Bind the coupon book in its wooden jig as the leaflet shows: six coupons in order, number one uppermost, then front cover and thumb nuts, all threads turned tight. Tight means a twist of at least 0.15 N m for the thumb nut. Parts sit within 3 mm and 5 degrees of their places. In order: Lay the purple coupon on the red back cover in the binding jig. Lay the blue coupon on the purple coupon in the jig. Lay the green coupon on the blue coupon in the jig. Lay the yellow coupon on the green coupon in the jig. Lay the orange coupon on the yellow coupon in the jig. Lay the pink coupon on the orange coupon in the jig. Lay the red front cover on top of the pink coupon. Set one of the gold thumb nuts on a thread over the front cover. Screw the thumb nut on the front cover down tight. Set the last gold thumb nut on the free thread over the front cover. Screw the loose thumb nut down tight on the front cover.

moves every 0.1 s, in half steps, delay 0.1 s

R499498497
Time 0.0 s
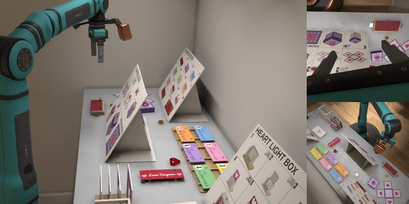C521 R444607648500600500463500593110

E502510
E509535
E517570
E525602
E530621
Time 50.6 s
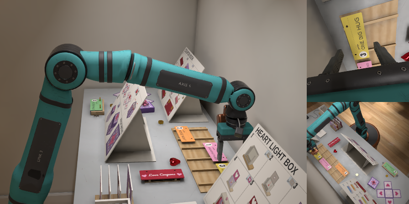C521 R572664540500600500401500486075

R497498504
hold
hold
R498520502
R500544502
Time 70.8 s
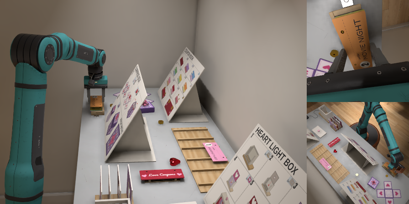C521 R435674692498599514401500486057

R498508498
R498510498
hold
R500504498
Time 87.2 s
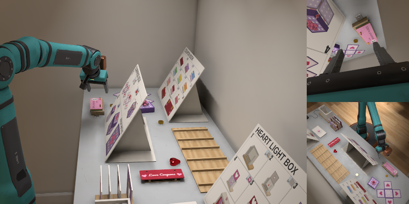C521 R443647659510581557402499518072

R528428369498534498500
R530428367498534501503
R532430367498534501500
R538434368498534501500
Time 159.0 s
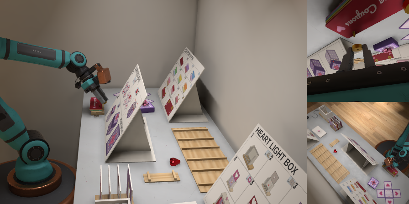C521 R448668678561576480531500595023

R487500504
R487500504
R487502504
R487502504
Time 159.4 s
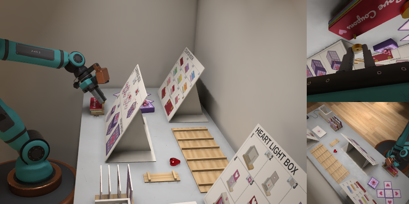C521 R446668679561576480531500595023

R487502504
R487504504
R487504504
R490508503
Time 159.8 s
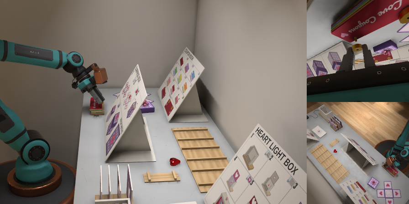C521 R444669680561576480531500595023

R494510502
R496512501
R499512503501500497500
R501510502
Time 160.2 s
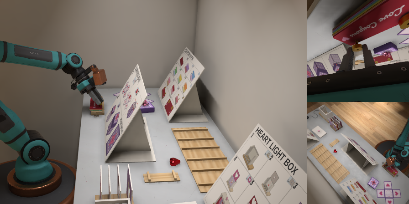C521 R443671680561576480531500595023

hold
R500502500500500500510
hold
hold
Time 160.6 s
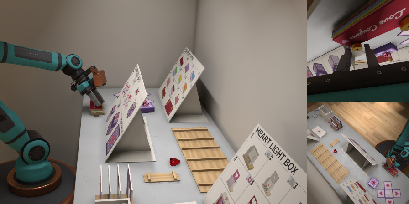C521 R443672680562576480531499595033

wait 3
R500500500505500515500
R498502501510500530500
R499502503514500542500
R499502503515500546500
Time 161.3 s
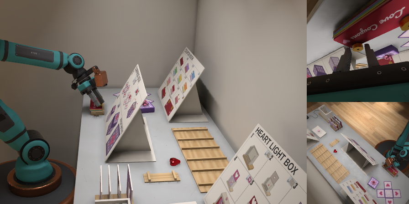C521 R442672680554582482531500595033

R497502503516500548500
R497502503516500549500
R497502503516500549500
R496502501516500548500
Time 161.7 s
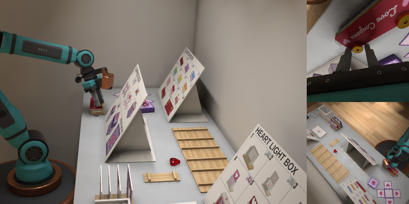C521 R442673680531595490531500595033

R496502501516500548500
R496502501513492546500
R498500501507458535500
R498500501502418520500
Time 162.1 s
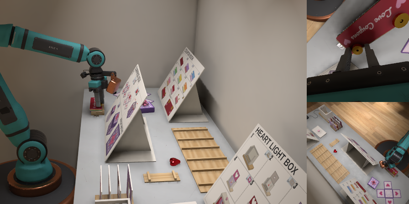C521 R442673681506600498529500596033

R498498499500388508500
R496498499500374502500
R498498498500370500500
R498498500500368500500
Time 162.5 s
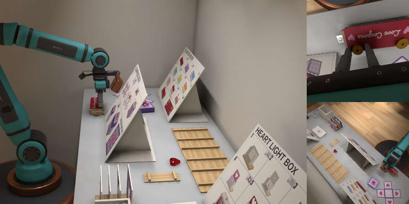C521 R441674681500600500471500596033

R498498499500368500500
R498498499500368500500
R500498500500368500500
R500498500500368500500
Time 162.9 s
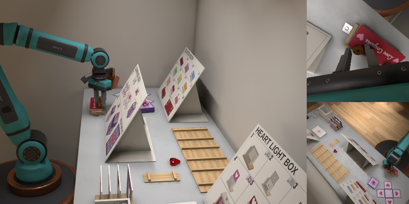C521 R441674681500600500414500552033

R500498500500368500500
R498498499500374500500
R498498498500408500500
hold
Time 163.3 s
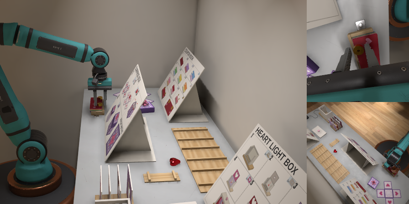C521 R441674681500600500402500482033

hold
R500500500500496500479
hold
hold
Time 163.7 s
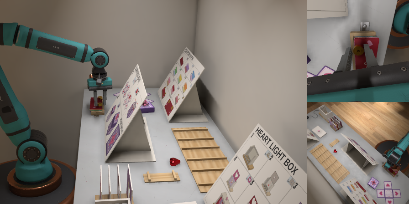C521 R441674681500600500405500468023

R498498499
R498498499500508500500
R498498499500546500500
R498498499500590500500
R498498499500626500500
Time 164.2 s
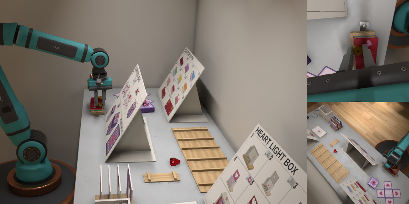C521 R441674681500600500404500473023

R498498500500642500500
R500500500500646498500
R500500500499648498500
R500500500501648497500
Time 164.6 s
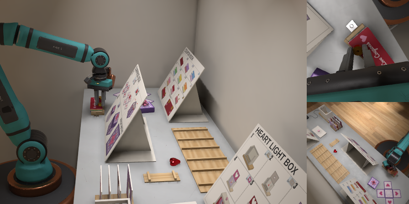C521 R441674681500600500410500544022

R499500498502648499500
R498500499501648498500
R498500499500648500500
R498500499500648500500
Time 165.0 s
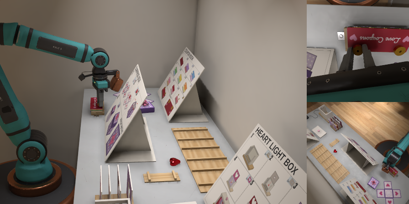C521 R441674681500600500472500596022

R498500500500648500500
R500500500500648500500
R500500500500648500500
R499500498500648500500
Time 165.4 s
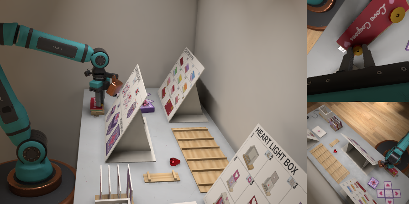C521 R441674681500600500551500586022

R499500499500648500500
R498500499500648500500
R498500499500648500500
R498500500500648500500
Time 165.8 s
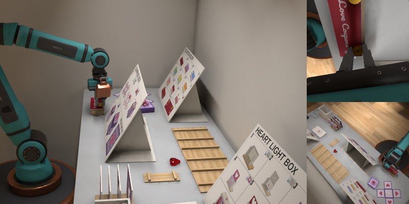C521 R441674681500600500598500521022

R498500500500650500500
R498500498500650500500
R497500499500642500500
R499500498500602500500
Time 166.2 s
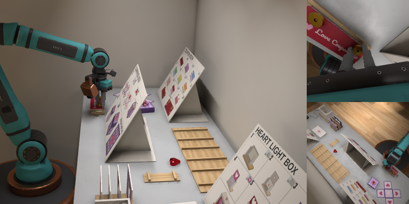C521 R441674681500600500581500442022

hold
R498500499500522500500
hold
hold
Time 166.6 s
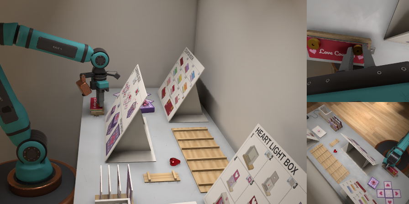C521 R441674681500600500548500412022

hold
hold
R498500499500498500511
hold
hold
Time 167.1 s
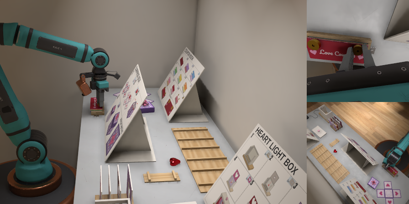C521 R441674681500600500547500412022

hold
R500498500500476500500
R500498500500432500500
R498498499500388500500
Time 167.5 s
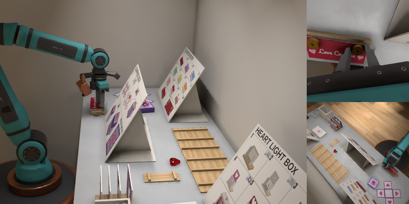C521 R441674681500600500552500415033

R498498499500364500500
R497498500500354500500
R498498501500354500500
R498498501500352500500
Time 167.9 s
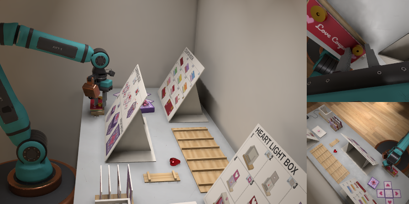C521 R441674681500600500596500471033

R498498500500352498500
R498498498500352498500
R498498498500352498500
R499498497500352500500
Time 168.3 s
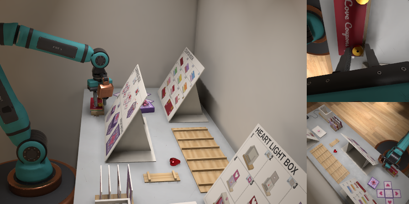C521 R441674681500600500586500551033

R498498499500352500500
R500498500500354500500
R498498501500354500500
R498498501500354500500
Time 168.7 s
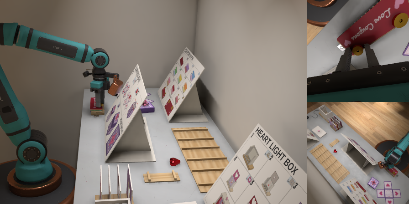C521 R441674681500600500521500598033

R498498500500352500500
R498498498500352500500
R499498498500352500500
R498498499500352500500
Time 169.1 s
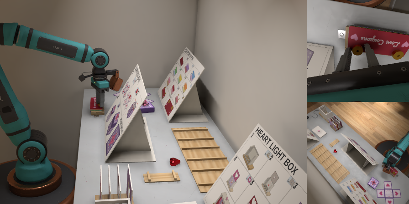C521 R441674681500600500443500582033

R498498499500352500500
R500498500501352502500
R499498498501352502500
R500498500500354502500
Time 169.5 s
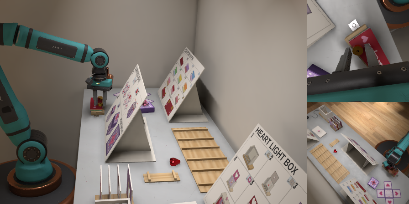C521 R441674681500600500401500514033

R498498500500354500500
R498498500500354500500
R498500499500352500500
R498500499500352500500
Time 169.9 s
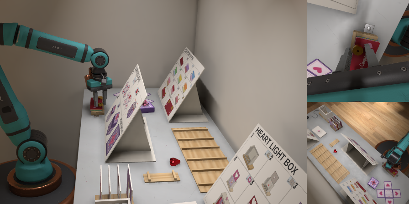C521 R441674681500600500422500437033

R500500500500352500500
R500498500500376500500
R500498500498420501500
hold
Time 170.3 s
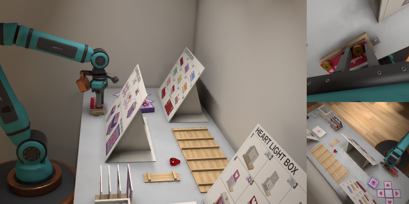C521 R442674681500600500488500401033

R498498500
R498498498500498500479
hold
hold
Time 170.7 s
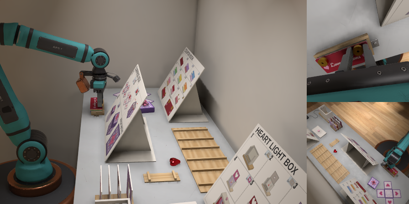C521 R441674681500600500498500400024

R498498500
R498498500500526500500
R498498500500568500500
R498498500500612500500
R498498500500636500500
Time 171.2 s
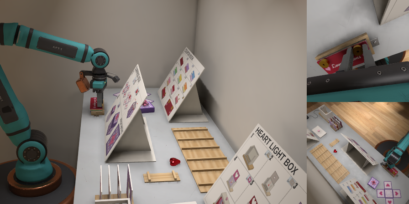C521 R441674681500600500486500401023

R500498500500644500500
R500498500501646497500
R499498498502648499500
R498498499501648498500
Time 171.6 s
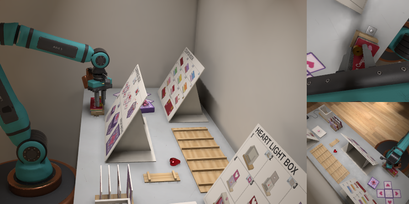C521 R442674681500600500421499439023

R498498499501648498500
R498498500500648500500
R498498500500648498500
R498498500500648498500
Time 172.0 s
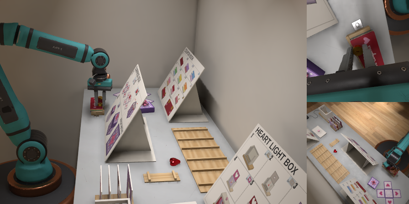C521 R441674681500600500401500516023

R498498501499648498500
R500498500500646500500
R499498499500646500500
R498498499500648500500
